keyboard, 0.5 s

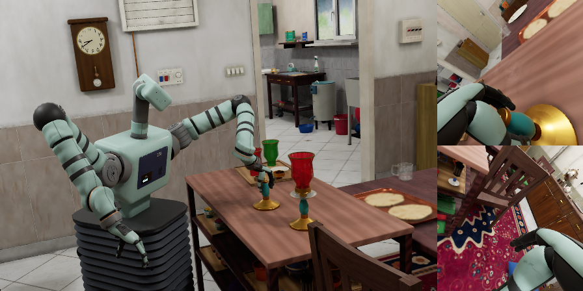R -308 600 1209, -8 100 6, 88 9 -46, 81, tips 13 -10 103, 18 89 104, 3 90 105. L 140 605 1759, 0 100 0, -74 0 -67, 42, tips 12 -12 105, 18 -66 105, 3 -66 105. Base. Camera 683, -2 23 97, 100 9 0

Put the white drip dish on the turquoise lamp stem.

L> d8 r49 w1 q6 x2 thumb -1 0 0
